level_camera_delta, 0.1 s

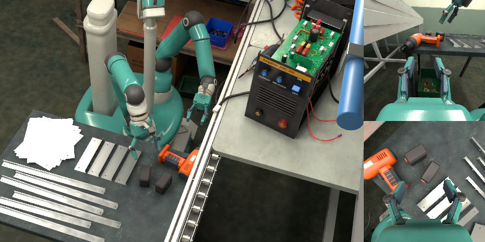R -38 1547 1221, 21 87 -44, -86 -5 -52, 86. L 156 1632 1479, -27 0 -96, -96 0 27, 48. Camera 2342, 4 74 67, 100 -6 0

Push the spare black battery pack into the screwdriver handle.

R495498497503482502510 L500500500
